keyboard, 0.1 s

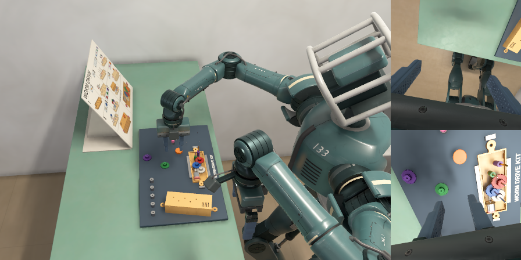R -57 940 972, 1 100 1, 99 -1 12, 40. L 125 720 530, 0 100 0, -11 0 99, 110. Base. Camera 1047, 1 66 75, 100 -2 0

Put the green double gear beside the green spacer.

R> a7 f14 s1
